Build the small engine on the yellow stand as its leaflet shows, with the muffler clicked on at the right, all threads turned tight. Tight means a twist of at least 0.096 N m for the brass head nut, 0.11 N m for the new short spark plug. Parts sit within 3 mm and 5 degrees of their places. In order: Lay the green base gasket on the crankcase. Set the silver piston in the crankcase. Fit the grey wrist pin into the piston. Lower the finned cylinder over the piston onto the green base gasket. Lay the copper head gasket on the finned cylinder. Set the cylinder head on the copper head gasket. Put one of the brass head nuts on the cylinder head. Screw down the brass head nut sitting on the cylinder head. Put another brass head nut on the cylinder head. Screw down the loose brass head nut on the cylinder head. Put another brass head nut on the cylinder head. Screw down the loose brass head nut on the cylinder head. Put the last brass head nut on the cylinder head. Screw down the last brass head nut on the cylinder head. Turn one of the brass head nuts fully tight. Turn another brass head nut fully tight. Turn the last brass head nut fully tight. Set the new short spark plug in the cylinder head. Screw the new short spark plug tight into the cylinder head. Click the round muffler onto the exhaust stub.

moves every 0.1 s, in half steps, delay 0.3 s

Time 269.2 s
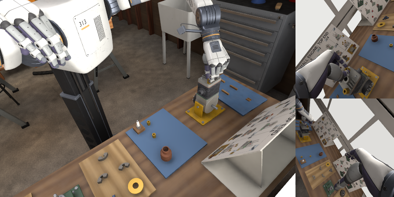C541 R440543342500600500591500458096t515488623i521606624m504606625r487607622l472604602e346533334 L548612398500600500485500599002t516465624i516442625m507455562r490458556l478458551e532548502

L500494498502442500500t500503500i499496500
L500494498500430500500t500502499
L500496500500422500500
L500496500500414500500t500501500i500499500m500500502r500502502l500501501
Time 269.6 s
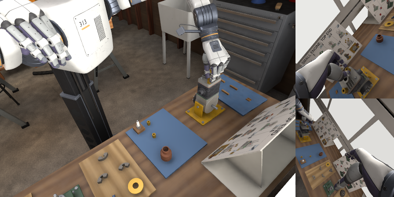C541 R440543342500600500591500458096t515488623i521606624m504606625r487607622l472604602e346533334 L548611398500600500456500590007t516469625i515439625m507455562r490458556l478458551e532543500

L500498500500404500500t499501500i500499500m500501507r500502506l501502505
L498500500500394500500m500501505l500502504
L498500498502386500500m500501507l501502505e487490402
L498502498502382500500m500500505r500500502l501501504
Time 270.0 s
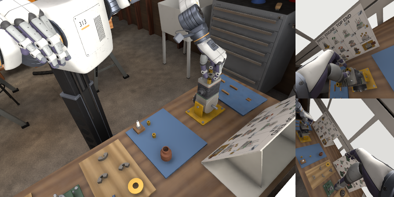C541 R440543342500600500591500458096t515488623i521606624m504606625r487607622l472604602e346533334 L548611398500600500412500548009t516470624i515437626m507456567r490460560l478460554e531538492

L498502498502382500500m499500505r500500502l501500504e477506391
L496508500502384500500r500500502l500500502
L498508500502398500500m500500502r500500502l500500501
L496506500502442502500m500500501r500500502
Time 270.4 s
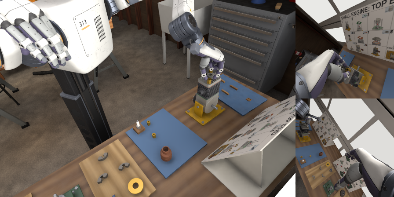C541 R440543341500600500591500458096t515488623i521606624m504606625r487607622l472604602e346533334 L548611398500600499402500479009t515470624i515436626m507456572r490460563l479461558e528538473

Lr500500502
hold
L500500502
hold
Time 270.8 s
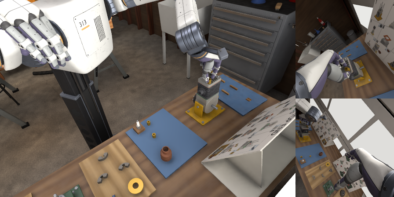C541 R440543341500600500591500458096t515488623i521606624m504606625r487607622l472604602e346533334 L548612398500600500423500437009t515470624i515436626m506457574r490460566l478461559e525542461

Lt500497500i500504500
L500504500t500495500i501505500
L502506500500502500500i501506500
Lt500496500i500500499
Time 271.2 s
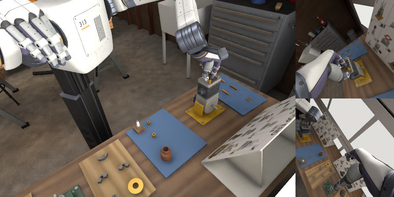C541 R440543341500600500591500458096t515488623i521606624m504606625r487607622l472604602e346533334 L548612398500600500422500437006t515469624i515438626m506457574r490460566l478461559e525542461

L500502500500504500500t500498500
L500502500500506500500t500496498i501507498
L500500500500510500500t501491497i502514497m500500497r500500497l501500498e500490506
L502500500500542500500t501487495i503517495e507482532
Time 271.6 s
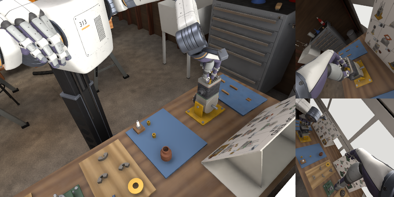C541 R440543342500600500591500458096t515488623i521606624m504606625r487607622l472604602e346533334 L548613398500600500421500439003t515466625i516438625m506456574r490460566l478461559e525543462

L500500500500582500500m500500497r500500497l501500497
L500500500498608500500t502486496m500500497r500500497e522478589
L500500500498614502500i501514495m500500497l501500498
L500500500500616502500m500500497r500500497l500500498e517494602
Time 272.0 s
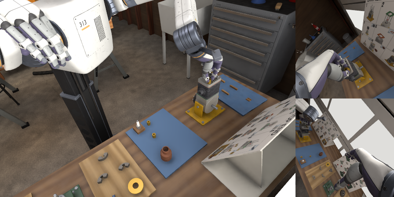C541 R440543341500600500591500458096t515488623i521606624m504606625r487607622l472604602e346533334 L548613398500600501404500473001t515465624i517442626m506456571r490460563l479461557e527540468

L500500500500614500500t502486495m500500497l500500498
L500500500498606500500m500500497r500499497l500500498e510512586
L502500500498594500500e504506566
L502500500500584502500m500500497r500499498l500499498
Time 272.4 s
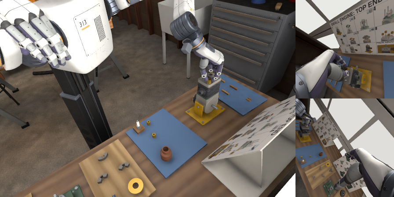C541 R440543341500600500591500458096t515488623i521606624m504606625r487607622l472604602e346533334 L548613398500600501415500552002t515466624i516442625m506456567r490460560l479461554e530538488

L502500500500578502500e503516534
L502500500498572502500
L502500500498568500500m500499499r500499499l500499499
L502500498498548500500
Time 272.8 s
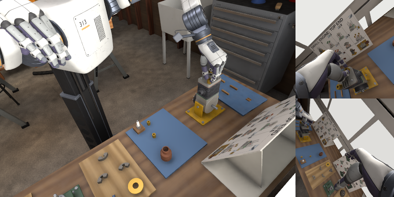C541 R440543341500600500591500458096t515488623i521606624m504606625r487607622l472604602e346533334 L548613398500600501453499588002t516466624i516442625m506456564r490459557l478460552e531541498

hold
Li502513495r500499499l500499499
hold
Lt500488496i502511496
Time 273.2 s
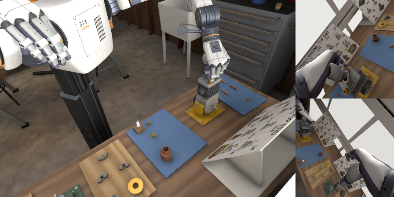C541 R440543342500600500591500458096t515488623i521606624m504606625r487607622l472604602e346533334 L548613398500600500484500599002t516466624i516442625m506455563r490458557l478459551e532547501

L502498500500496500500t500495499i501504499
L502496498500492500500t500501500i500499500r500501501l500501501
L502496498500472500500t500502500i499497500
L500496500502446500500t500503500i499496500e494468490
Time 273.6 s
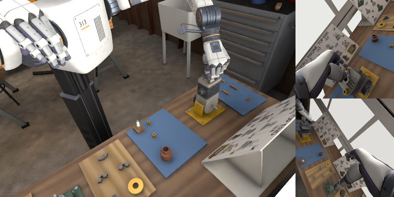C541 R440543342500600500591500458096t515488623i521606624m504606625r487607622l472604602e346533334 L548612398500600500483500598004t516467624i516442625m506455563r490458556l478458550e532547501

L498494500502430500500
L498494500500422500500t500501500i500497500m500500502r500500501l501500501
L500496500500418500500t499500500i500498500m500499504r500501504l500500503
L500498500500410500500m500501506l501501503
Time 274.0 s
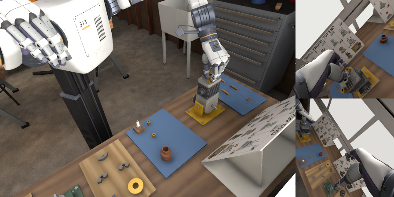C541 R440543342500600500591500458096t515488623i521606624m504606625r487607622l472604602e346533334 L548612398500600501453499588008t516470625i515438625m506455563r490459557l478459551e531541499

L500498498500398500500m500501503r500501506l501503504e492482424
L498500498500388500500m500502505l501502503
L498502498502386500500m500501505r499499503l501501503e483496396
L498504500502384500500m500500505r500500502
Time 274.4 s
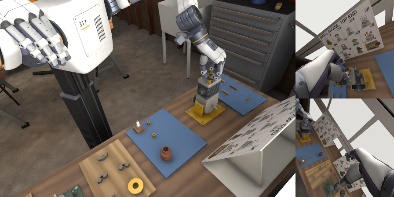C541 R440543342500600500591500458096t515488623i521606624m504606625r487607622l472604602e346533334 L548611398499600500410500544009t515470625i515436625m506456568r491460561l479461555e530537489

L498506500502384500500r500500502e475514395
L498508500502390500500l500500501
L496506500502428500500
L496504500502470502500
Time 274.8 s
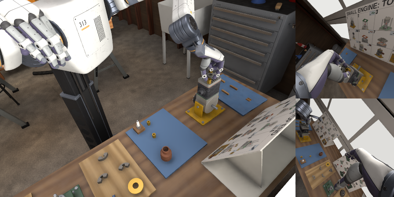C541 R440543341500600500591500458096t515488623i521606624m504606625r487607622l472604602e346533334 L548611398500600500410500456009t515470625i515436625m507457574r490460565l479462558e527538469

Ll500499501
hold
hold
hold
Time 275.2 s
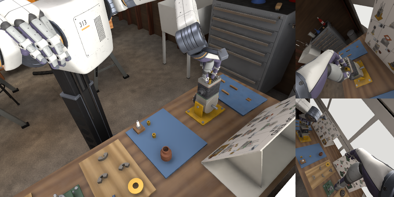C541 R440543341500600500591500458096t515488623i521606624m504606625r487607622l472604602e346533334 L548612398500600501422500437009t515470625i515436625m507456574r490460566l479461559e524541461

L500504498t499494500i500505500
L500506500500502500500
Lt500494500i500503500
L500502502498504500500t500495500i500500499
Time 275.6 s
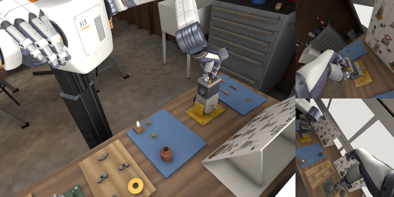C541 R440543341500600500591500458096t515488623i521606624m504606625r487607622l472604602e346533334 L548612398500600501422500437007t515469625i515437626m507456574r490460566l479461560e525541461

L500502500500506500500t501496499i501506499
L502502500500514500500t501492497i502511497m500500498r500500498l500500498
L502502500500550500500t501487495i503516495m500500497r500500497
L502500500498590500500t501486495i503516495m500500497l501500497e518476571
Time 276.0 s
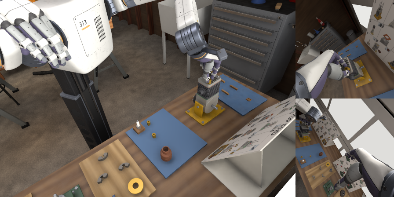C541 R440543342500600500591500458096t515488623i521606624m504606625r487607622l472604602e346533334 L548612398500600500421500439002t515465625i515438626m506456574r490460566l479461560e525541462

L502500502498612500500t502485495m500500497r500500497
L502500502500616500500m500500497r500500497l501499498e519484599
L502500500500614500500i501514495m500500497r500500497l500500498
L502502498500612500500m500500497r500500497l500500498
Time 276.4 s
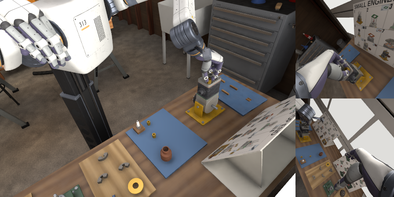C541 R440543342500600500591500458096t515488623i521606624m504606625r487607622l472604602e346533334 L548613398500600500401500488001t514465624i517441626m507456571r490460563l479461557e528538474

L502500500498604500500e510514584
L502500500498592502500i502513495m500500497r500499497l500499498e500498560
L502502500500584502500
L502500498500578500500m500500497l500499498
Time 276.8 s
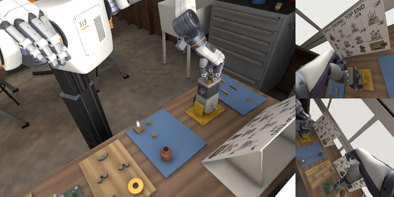C541 R440543342500600500591500458096t515488623i521606624m504606625r487607622l472604602e346533334 L548613398500600501421500562001t515465625i516441626m507456567r491460559l479460554e531539493

L504500498498570500500m500499498r499499499
L504500498498564502500
L504500498498542502500
L502500498m500500499r500499499l500499499
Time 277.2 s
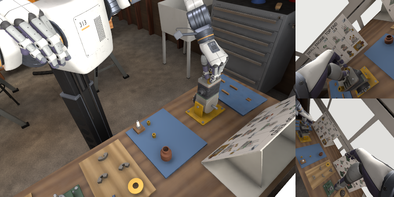C541 R440543342500600500591500458096t515488623i521606624m504606625r487607622l472604602e346533334 L548613398500600500471500596002t515465625i516442625m507455564r490459557l478459552e531542500

hold
L502500498500500500500
hold
hold
